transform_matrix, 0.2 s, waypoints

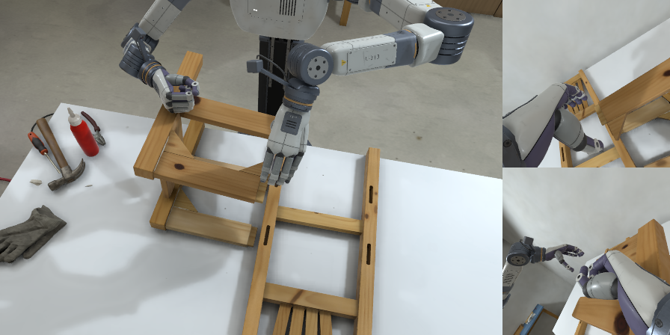R 489 -106 1174, -11 99 -4, 99 11 3, 0, tips 35 65 102, 21 42 63, 5 40 64, -10 38 59, -22 37 54. L 633 87 1163, -1 -16 -99, -100 0 1, 84, tips 15 3 124, 21 -96 125, 4 -97 126, -13 -97 121, -27 -94 107. Base. Camera 1133 150 1887, -54 -12 -83, -22 98 0
right matrix: -0.039 0.993 -0.111 0.489 0.039 0.113 0.993 -0.106 0.998 0.034 -0.043 1.174; gripper: 0.000; thumb: 0.035 0.065 0.102; index: 0.021 0.042 0.063; middle: 0.005 0.040 0.064; ring: -0.010 0.038 0.059; little: -0.022 0.037 0.054
left matrix: 0.001 -1.000 -0.015 0.633 -0.987 0.001 -0.161 0.087 0.161 0.015 -0.987 1.163; gripper: 0.084; thumb: 0.015 0.003 0.124; index: 0.021 -0.096 0.125; middle: 0.004 -0.097 0.126; ring: -0.013 -0.097 0.121; little: -0.027 -0.094 0.107
base: 0.000 0.000 0.000

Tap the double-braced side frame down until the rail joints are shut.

right matrix: -0.026 0.994 -0.109 0.491 0.027 0.110 0.994 -0.105 0.999 0.023 -0.029 1.172; index: 0.021 0.042 0.064; middle: 0.005 0.041 0.064; little: -0.022 0.037 0.055
left matrix: 0.002 -1.000 -0.018 0.636 -0.987 0.001 -0.160 0.086 0.160 0.018 -0.987 1.161; middle: 0.004 -0.096 0.126; little: -0.028 -0.098 0.106
